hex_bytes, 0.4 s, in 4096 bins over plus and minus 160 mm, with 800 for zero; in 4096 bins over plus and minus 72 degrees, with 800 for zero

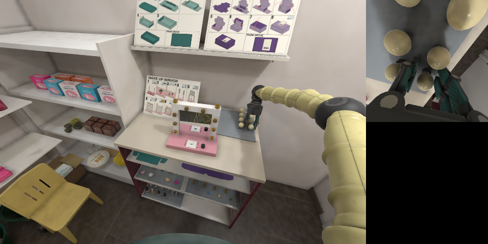R 465 640 752, -8 95 -30, 97 0 -24, 44. Base. Camera 677, 0 63 78, 100 0 0

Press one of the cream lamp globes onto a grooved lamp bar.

807808805800800800FFF800800800
